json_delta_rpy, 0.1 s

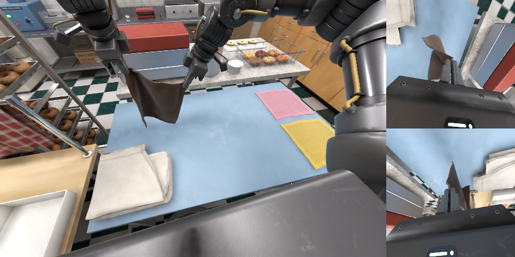R 570 -103 1132, 20 41 -89, -97 18 -13, 3. L 589 98 1209, 37 -1 -93, 93 -2 37, 4. Base. Head -14 52. Camera 123 -19 1423, 60 -15 -78, -25 -97 0

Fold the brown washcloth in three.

{"right": {"position": {"x": 0.6, "y": -0.8, "z": 4.2}, "rotation": {"roll": -2.2, "pitch": -0.9, "yaw": 0.1}, "grip": 0.00}, "left": {"position": {"x": -0.8, "y": 0.2, "z": -2.6}, "grip": 0.00}}
